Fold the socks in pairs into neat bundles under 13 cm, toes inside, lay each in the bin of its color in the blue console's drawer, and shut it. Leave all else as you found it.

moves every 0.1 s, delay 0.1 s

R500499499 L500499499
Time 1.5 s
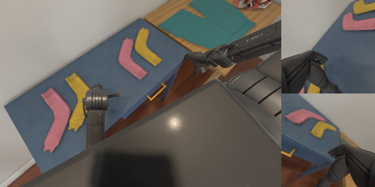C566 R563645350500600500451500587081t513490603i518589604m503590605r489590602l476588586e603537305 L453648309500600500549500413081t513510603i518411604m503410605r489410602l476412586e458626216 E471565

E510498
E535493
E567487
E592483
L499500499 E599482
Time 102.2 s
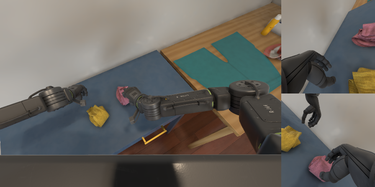C561 R483645320481595523441470575032t513517604i517561605m503562605r490562602l477563592e579592293 L430644321500600500500500400024t513479604i518442606m503442606r489442602l477440591e375578250 E500560

B442469473
B443469473
B445470475
B450472477
B457476480
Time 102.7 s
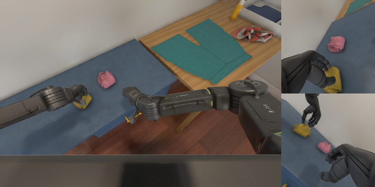C560 R483645321481595523441470575032t513517604i517561605m503562605r490562602l477563592e576592297 L430644322500600500500500400024t513479604i518442606m503442606r489442602l477440591e373578252 E500560

B466481484
B476487489
B487493494
hold
hold
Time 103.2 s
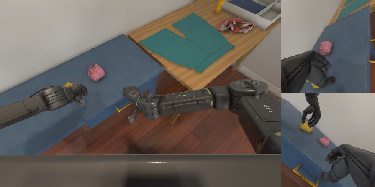C560 R483645321481595524441470575032t513517604i517561605m503562605r490562602l477563592e578592295 L430644323500600501500501400024t513479604i518442606m503442606r489442602l477440591e375578251 E500560

hold
hold
hold
hold
hold
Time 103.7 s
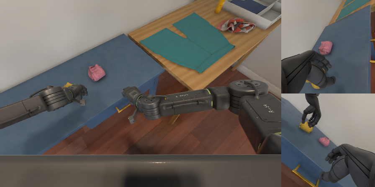C560 R483645321481595523441470575032t513517604i517561605m503562605r490562602l477563592e579592294 L430644322500600501500501400024t513479604i518442606m503442606r490442602l477440591e375578250 E500560

hold
hold
hold
hold
R501510498504500503500 L496499502500495500500t500502501i500499500m500499500r500499500l500499500
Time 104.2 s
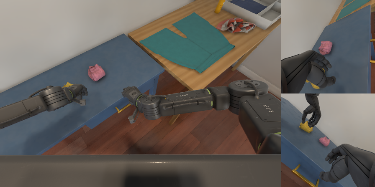C561 R483645321481595523441470575032t513517604i517561605m503562605r490562602l477563592e579592294 L430644322500600500500500400024t513479604i518442606m503442606r489442602l477440591e375578250 E500560

R502523498508500506500 L491500506500490500500t500507501i500493500m500493500r500493500l500493500
R502537497513501510500 L485500511500484500500t500512501i500488500m500488500r500488500l500489500
R503547496516501513500e501543460 L482500514500480500500t500516500i500484500m500484500r500484500l501487500
R503553494518501515500e496546455 L479500516500477500500t500518500i500483500m500483500r500483500l501487498
R503556493519500515500e489543455 L478500517500475501500t500518499i500484500m500483500r500483500l500487496
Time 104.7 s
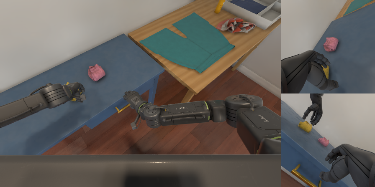C560 R483658321470588538447452570032t513517604i517561605m503562605r490562602l477563592e579604283 L424644326501600500520500402059t513496605i518425606m503425606r489424603l477425591e376580251 E500560

R503553492518499513500 L477500518500475501500t500515498i500486498m500485499r500486500l500489495
R502546492515499511500 L478500518500475501500l499491496
R502531493510499507500 L477500518500475501500
L477500517500475501500
R501506497 L477500517500475500500
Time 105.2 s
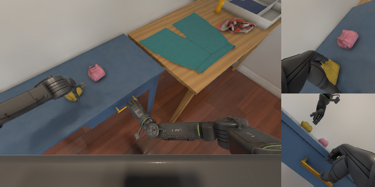C560 R483673320459574553454433559032t513517604i517561605m503562605r490562602l477563592e574615272 L415645334500600500551500414081t512510603i518414605m503410605r489411603l476412586e380585255 E500560

L478500517500475500500e511510516
L478501517500476500500e507497523
L479500518500476501500e504483531
L480500516500478501500e501474532
L482499513500481501500e501473529
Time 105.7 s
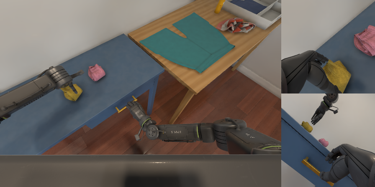C560 R483674319459574553454433558032t513517604i517561605m503562605r490562602l477563592e573615271 L407645341501600499576499435081t512510603i518414605m503410605r489410603l476412586e382583264 E500560

L487498508501487501500e501481520
hold
L497498501
L499499500500499500500
L500499499
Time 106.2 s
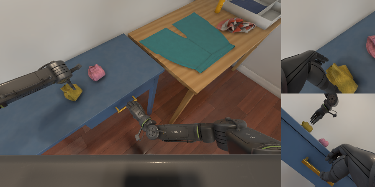C561 R483674319459574553454433558032t513517604i517561605m503562605r490562602l477563592e574615271 L403645343500600500583500444081t512510603i518414605m503410605r489410603l476412586e382578269 E500560

L501499499
R500501500
R497507505500500501500
R493514510
R489521515
R487524517
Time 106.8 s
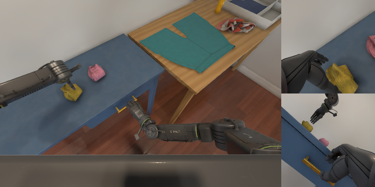C560 R482676321458574553455432558032t513517604i517561605m503562605r490562602l477563592e569616272 L403645343500600500583500444081t512510603i518414605m503410605r489410603l476412586e382578269 E500560

R487525517
R488523515
R492520511
R495516507
R498510503
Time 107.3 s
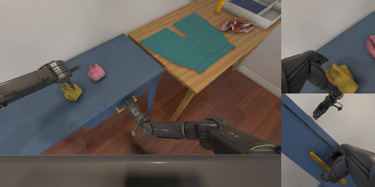C561 R477685327458574553455432558032t513517604i517561605m503562605r490562602l477563592e557618273 L403645343500600500583500444081t512510603i518414605m503410605r489410603l476412586e382578269 E500560

hold
hold
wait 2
Rt500503500i500497500m500498500r500497500l500497500
R502499498t500505500i500495500m500496500r500495500l500495500
R502499497i500495500m500496500r500495500l500495500
